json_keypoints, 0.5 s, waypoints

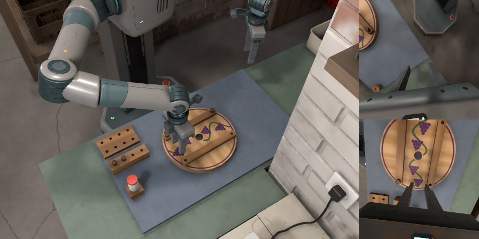R 595 -270 872, 1 0 -100, 99 -15 1, 38. L 485 199 934, 0 0 -100, -80 59 0, 61. Base. Camera 1108 -698 1966, -44 37 -81, 65 76 -1
{"right": {"points": [593.9, -270.3, 992.2, 566.2, -266.1, 872.0, 623.3, -274.5, 872.4]}, "left": {"points": [485.0, 199.6, 1054.2, 452.1, 223.2, 934.2, 517.2, 175.1, 934.2]}, "base": [0.0, 0.0, 0.000]}

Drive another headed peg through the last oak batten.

{"right": {"points": [490.5, -439.5, 987.2, 463.4, -435.0, 867.2, 517.5, -443.7, 867.2]}, "left": {"points": [485.0, 198.8, 1054.3, 452.1, 222.6, 934.4, 517.2, 174.5, 934.3]}}
